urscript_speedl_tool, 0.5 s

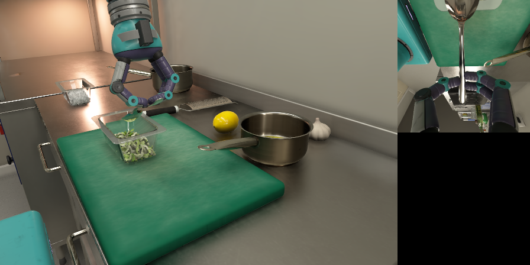R -77 139 421, 17 95 -27, 83 1 56, 4, tips 0 -12 108, 10 7 109, -10 7 109. Camera 1208, -1 40 92, 100 3 0

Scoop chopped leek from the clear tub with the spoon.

speedl(in_tool([0.040, 0.002, -0.025, 0.03, -0.66, 0.00]), a=5)
rq_move(255)
set_thumb([0.000, 0.000, 0.000])
set_index([0.000, 0.000, 0.000])
set_middle([0.000, 0.000, 0.000])
